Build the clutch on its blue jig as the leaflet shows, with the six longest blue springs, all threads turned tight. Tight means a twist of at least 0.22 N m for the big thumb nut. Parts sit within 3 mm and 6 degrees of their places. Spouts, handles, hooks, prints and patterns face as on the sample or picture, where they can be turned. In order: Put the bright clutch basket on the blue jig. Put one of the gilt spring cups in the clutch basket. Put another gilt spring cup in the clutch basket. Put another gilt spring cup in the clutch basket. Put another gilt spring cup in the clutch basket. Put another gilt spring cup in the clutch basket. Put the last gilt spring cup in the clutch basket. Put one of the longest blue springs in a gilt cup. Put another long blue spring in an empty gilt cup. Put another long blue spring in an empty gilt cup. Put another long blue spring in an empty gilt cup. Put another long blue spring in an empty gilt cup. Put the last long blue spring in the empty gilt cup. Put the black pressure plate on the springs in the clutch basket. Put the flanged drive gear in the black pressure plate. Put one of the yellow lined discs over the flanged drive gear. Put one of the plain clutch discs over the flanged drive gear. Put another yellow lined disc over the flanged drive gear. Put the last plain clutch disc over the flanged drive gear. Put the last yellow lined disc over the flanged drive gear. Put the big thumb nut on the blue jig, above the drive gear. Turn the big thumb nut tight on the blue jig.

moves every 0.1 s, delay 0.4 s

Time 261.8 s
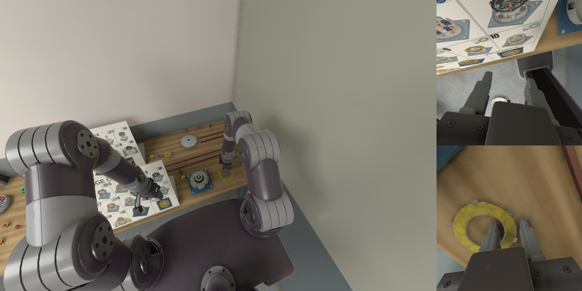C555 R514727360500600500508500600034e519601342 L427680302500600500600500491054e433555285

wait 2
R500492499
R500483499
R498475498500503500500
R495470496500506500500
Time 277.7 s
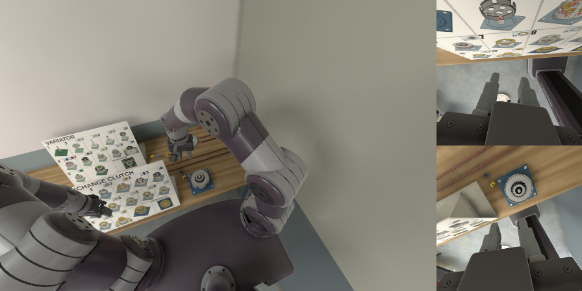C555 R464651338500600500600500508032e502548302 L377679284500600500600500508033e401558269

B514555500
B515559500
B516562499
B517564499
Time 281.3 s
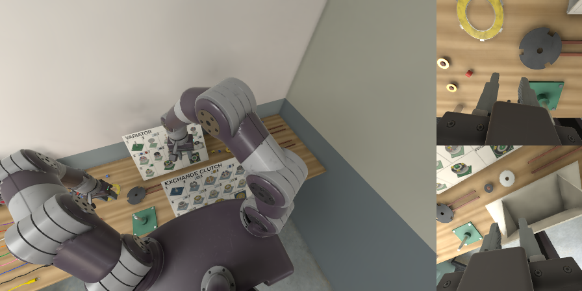C555 R465651338500600500600500508032e505548302 L365699310501600499598500519033e393584288

L493509514
hold
hold
hold
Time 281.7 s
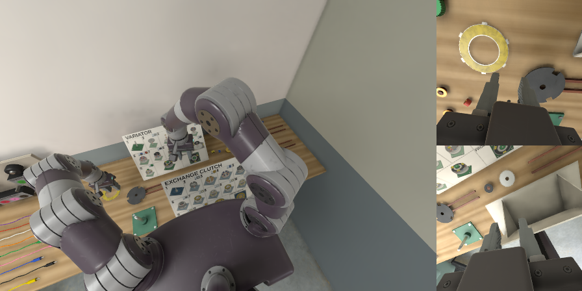C555 R465651338500600500600500508032e505548302 L358709323501600499597500524033e391598294

hold
hold
L497512499500499500500
L493524498501498501500
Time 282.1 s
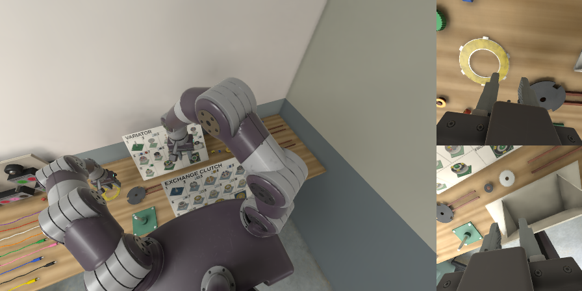C555 R465651338500600500600500508032e505548302 L356712327500600500597500525033e391603295

L493525498
L496520499
L499515499
L501511499
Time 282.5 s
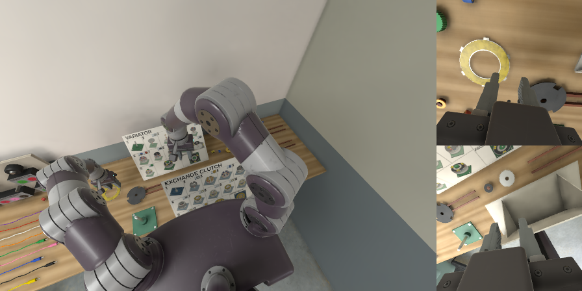C555 R465651338500600500600500508032e505548302 L355714327500600500597500526033e390605295

L501505499
hold
L501499499500499500500
L502499499500499500476
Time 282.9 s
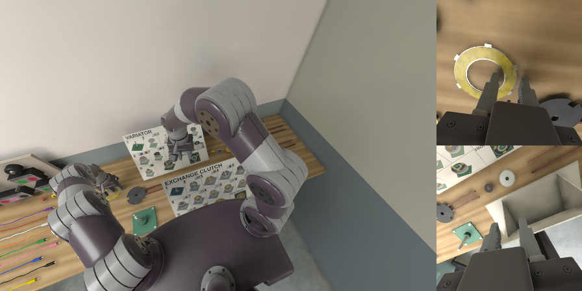C555 R465651338500600500600500508032e505548302 L353724326500600500596500527033e389615294

hold
hold
L501499500
hold
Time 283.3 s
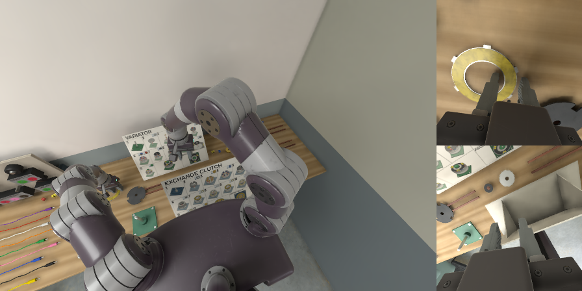C555 R465651338500600500600500508032e505548302 L353725326500600501596500528033e389617294

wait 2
R514499502 L501491499
R528499504 L501481499
R538499506 L505471500500499500500
R544499507 L510465500500497500500
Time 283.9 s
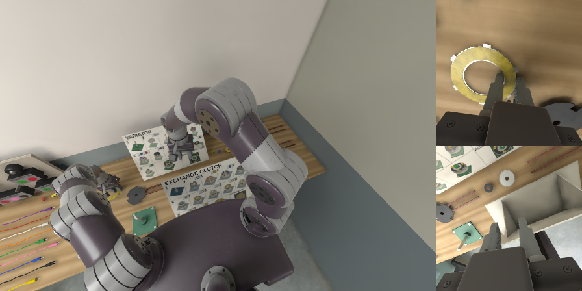C555 R465651338500600500600500508032e505548302 L353725326500600501596500528021e389617294

R548500508 L519460501500494500500
R547500508 L529458502499493500500
R547499508 L535459503499492499500
R546499508 L537461503499492499500
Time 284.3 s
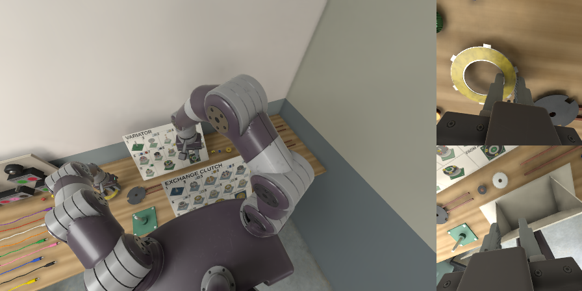C555 R477651340500600500600500508032e513545301 L354717326499600501596500529021e390605294

R540500507 L538462503499492499500
R532500505 L539463503499492499500
R519499503 L539463502500492499500
L539463502500492499500
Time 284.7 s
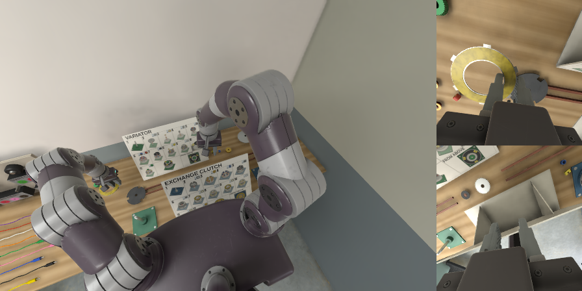C555 R494651344500600500600500508032e520543301 L364701328499600501592501538021e396590295

R501499499 L538463503499492499500
L538463503499492499500
L539463503500492499500
L539464503500492499500
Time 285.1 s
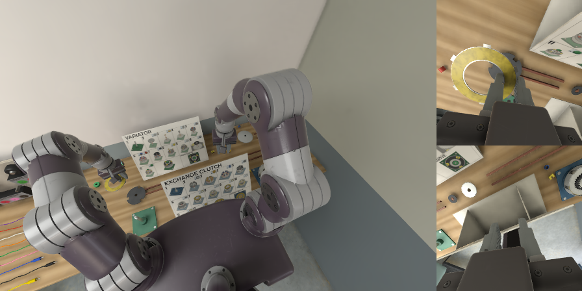C555 R508651346500600500600500508032e525542301 L382683329499600501586501550021e410569294

L539463503500492500500
L537464503499492500500
L533468502499493499500
L527474502500495499500
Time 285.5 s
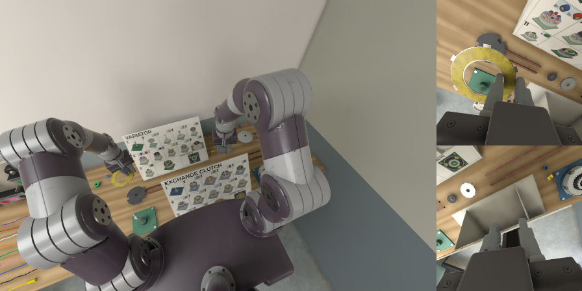C555 R508651346501600500600500508032e525542301 L399668331499600501580500561021e423556289

L516485501500497499500
hold
hold
hold
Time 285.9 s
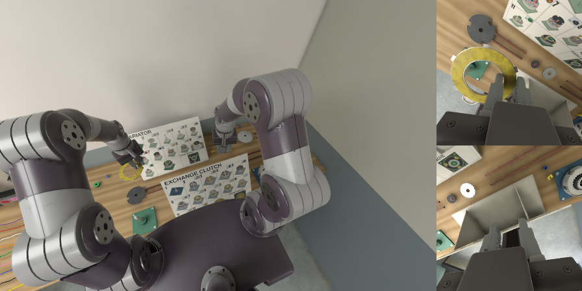C555 R507651346500600500600500508032e524542301 L412655332499600500573501568021e430549285

L500498499
hold
hold
R501499498
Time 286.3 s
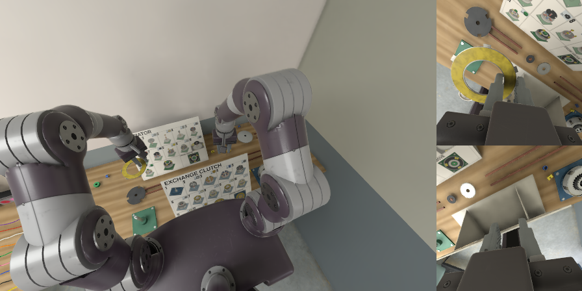C555 R507651346500600500600500508032e525542301 L416651332500600500571500570021e433547283

hold
hold
hold
B500498500
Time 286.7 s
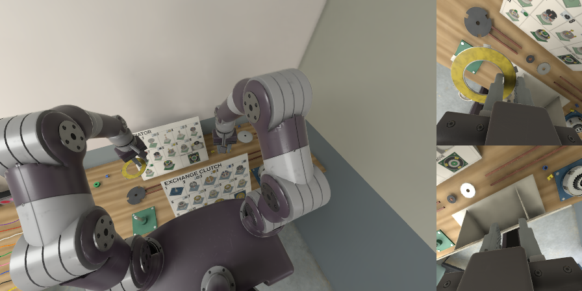C555 R507651346500600500600500508032e525542301 L416651332500600500571500570021e433547283

B499492500
B498484500
R504500500500500501500 B497475500
R505500500 L505498500500500501500 B497467500
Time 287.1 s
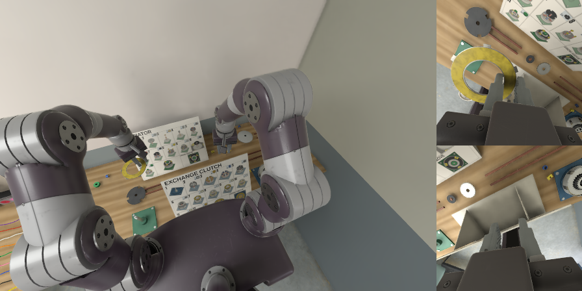C555 R508651346500600500600500508032e525542301 L416651332500600500571500570021e433547283

B496460500
B495453499
B494446499
L502499499 B493442500
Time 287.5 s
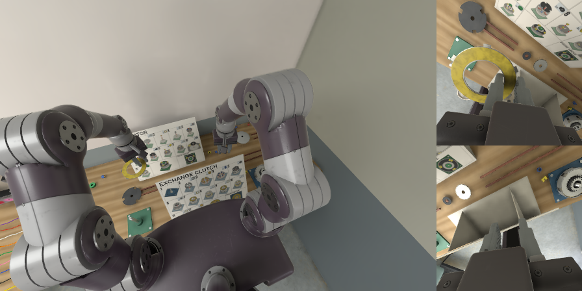C555 R508651346500600500600500508032e526542301 L417651333500600500571500570021e434547283

B493438500
B493434499
B493433499
B493433499
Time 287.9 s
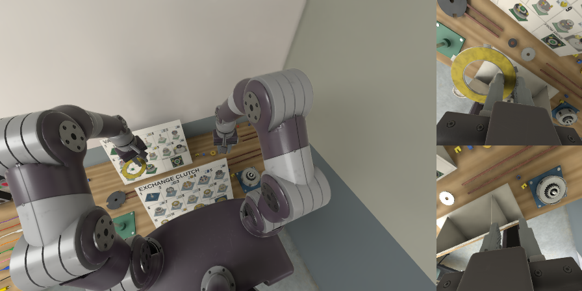C555 R508651346500600500600500508032e522542300 L417651332500600500571500570021e431547282

B492432500
B492433500
B493436499
B494439499
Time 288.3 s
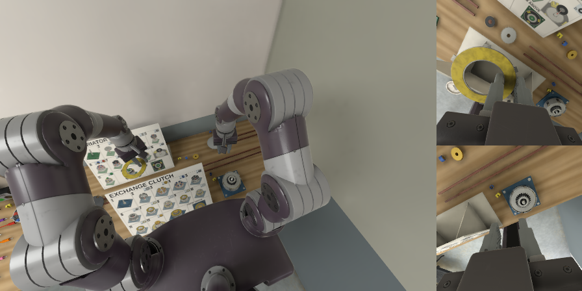C555 R507651346500600500600500508032e525542301 L416651332500600500571500570021e433547283

B494443500
B494450500
B495455499
B496462499
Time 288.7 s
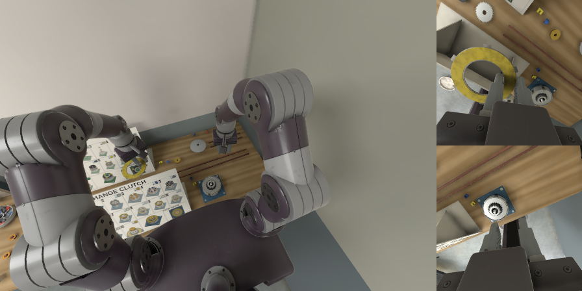C555 R507651346500600500600500508032e521542300 L416651332500600500571500570021e429547282

B497470500
B498477500
B498486500
hold
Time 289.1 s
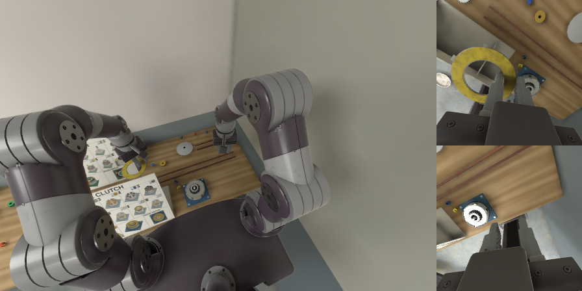C555 R507651346500600500600500508032e522542300 L416651332499600500571500570021e430547282

hold
hold
hold
hold
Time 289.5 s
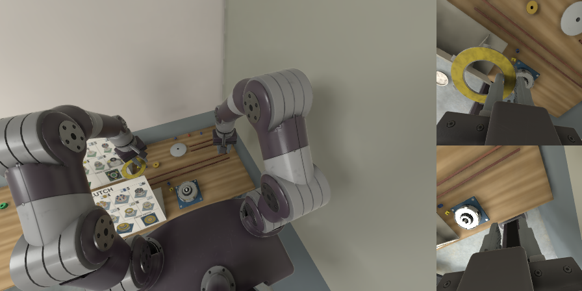C555 R507651346500600500600500508032e523542300 L416651332499600500571501570021e431547282

hold
L516499498
L530499497500499500500
L540499496500498500500
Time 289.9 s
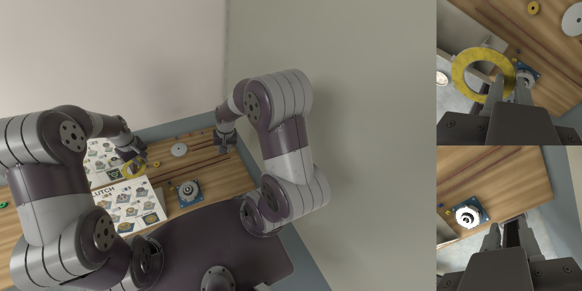C555 R508651346500600500600500508032e525542301 L417651332500600500571500570021e433547283

L547499496
L550499495500499499500
L550500496500498499500
L548505496
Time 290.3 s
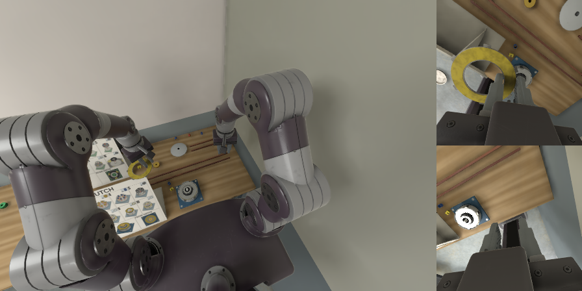C555 R508651346500600500600500508032e525542301 L428651332499600500570501571021e438546282

L546512496500499499500
L541522496500498499500
L534532496
L523541497501498499500
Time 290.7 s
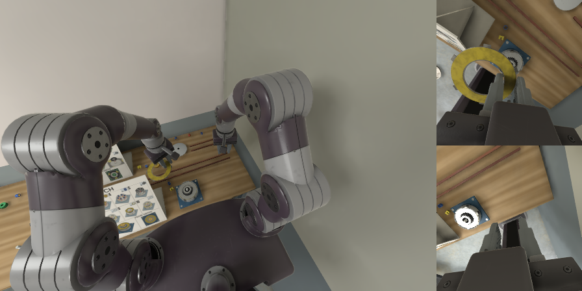C555 R507651346500600500600500508032e525542301 L446652331499600500569501573021e445545281

L513546498
L505548499500498499500
L501548499
L500549498501498500500
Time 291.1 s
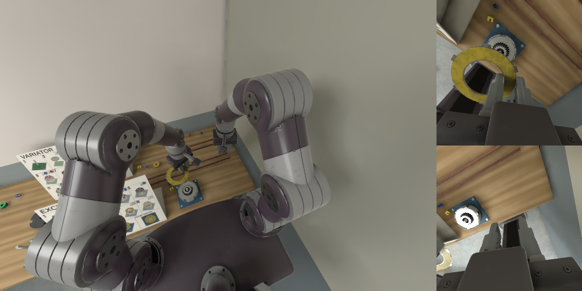C555 R507651346500600500600500508032e524542301 L464666329499600500567501575021e455553289

L500548498
L499541498501499500500
L499532499501499500500
L499519498
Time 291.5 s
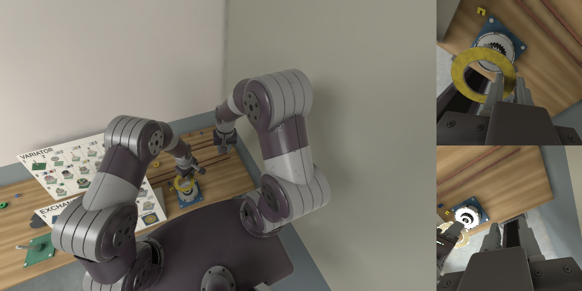C555 R507651346500600500600500508032e525542301 L465685329500600499565501576021e458563297

hold
hold
hold
hold
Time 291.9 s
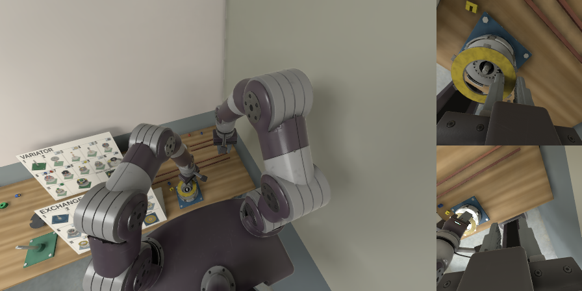C555 R507651346500600500600500508032e525542300 L465702329499600500564501577021e460578305

hold
hold
L499499499
hold
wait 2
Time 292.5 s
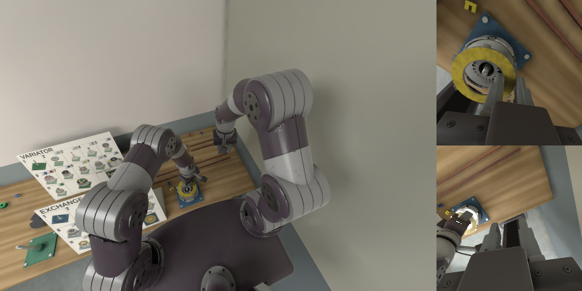C555 R507651346500600500600500508032e525542301 L465702329500600500564500577021e460579306

L498505498501500499500
L497511498
L497513499
L499511499
L500506499
hold
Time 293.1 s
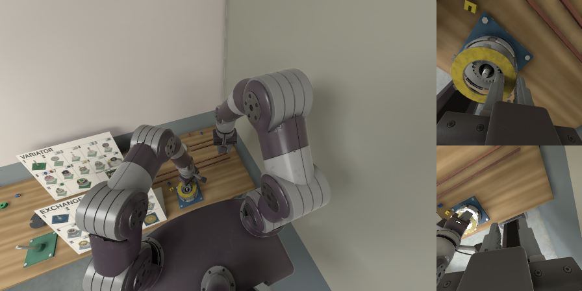C555 R507651346500600500600500508032e524542301 L464704329500600501564499577021e460580306

hold
hold
L500499499500500499500
L500500499500500499510
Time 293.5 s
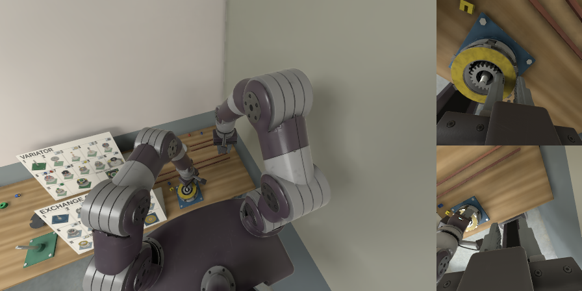C555 R507651346500600500600500508032e525542301 L464708329500600501564499577021e460584307

L500500499500500499509
hold
hold
hold
hold
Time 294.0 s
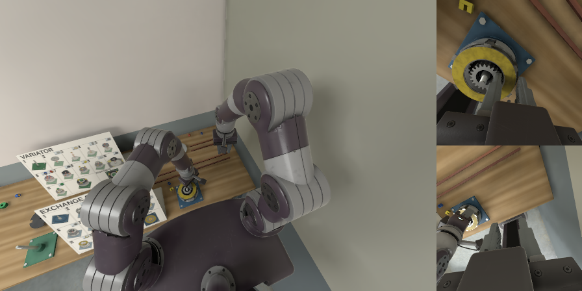C555 R507651346500600500600500508032e525542301 L464708329501600501564498577031e459584308

hold
L500490499
L498482500
L488480505500503501500
L477484511500506501523
L466493519499508500500
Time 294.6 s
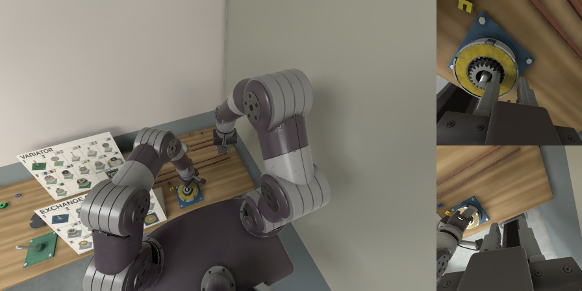C555 R507651346500600500600500508032e525542301 L464708329502600501564498577030e459584308

L457501524499510501500
L454506525500511501500
L454508526500511501500
L455509526500510501500
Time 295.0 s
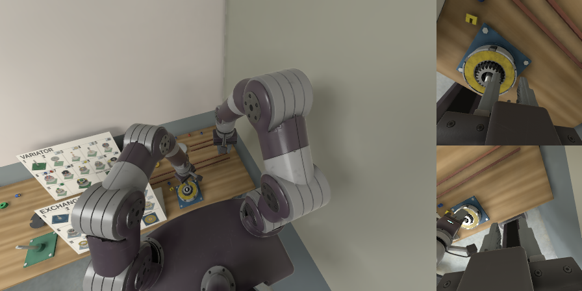C555 R507651346500600500600500508032e524542301 L459701332501600501567498574034e455578306

L455510525501511501500
L454510525501511501500
L454510526501511501500
L455509526501510501500
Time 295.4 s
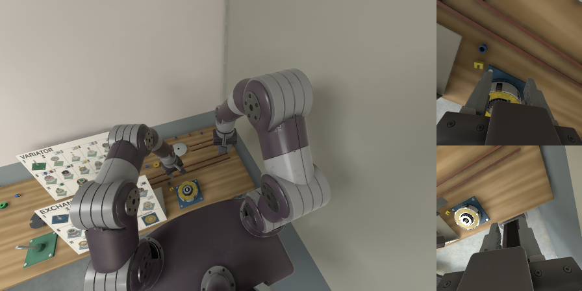C555 R508651346500600500600500508032e525542300 L440703343501600500578499563053e442584311

L456509525500510501500
L461508522500509501500
L468507518501508501500
L482504510
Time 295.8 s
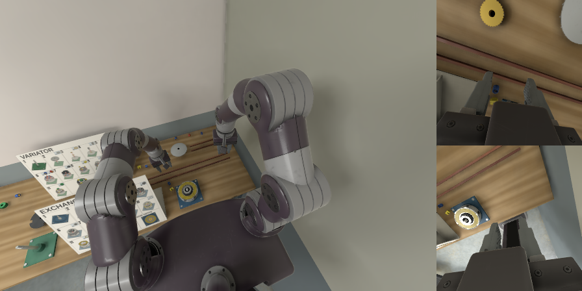C555 R508651346500600500600500508032e525542300 L417708356501600500588500547053e427597315

L495501503
hold
hold
hold
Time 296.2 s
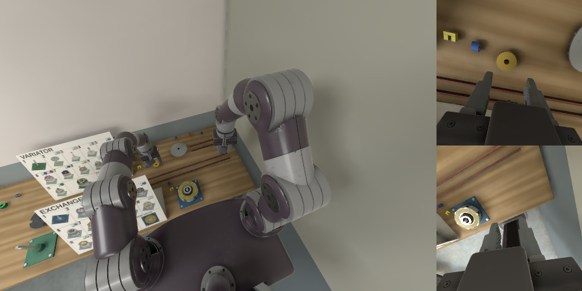C555 R508651346500600500600500508032e525542300 L403711365500600499593500537053e421608315

hold
hold
hold
L501499499
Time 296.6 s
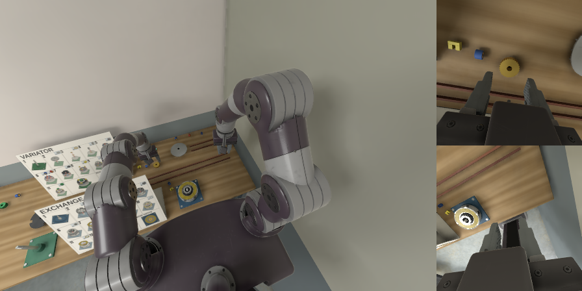C555 R508651346500600500600500508032e525542300 L401711366500600500593500536053e420609316

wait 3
L499512501500501500500
L498523503
L498524503501500500500
L499519501
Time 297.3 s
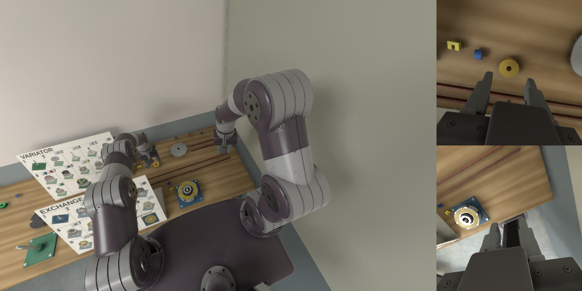C555 R508651346500600500600500508032e525542300 L402711366500600500593500536053e420609316

L500515499
L501511499
L501505499
hold
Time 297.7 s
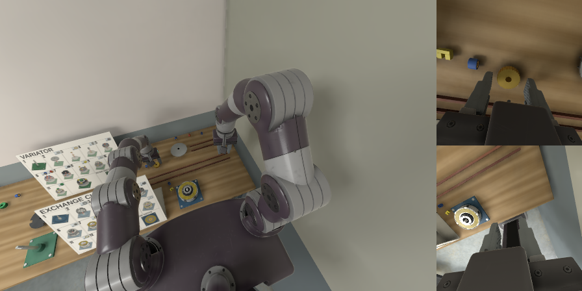C555 R508651346500600500600500508032e525542300 L401721367500600500594500535053e420621315

L500499499
L500499499500500500472
hold
hold
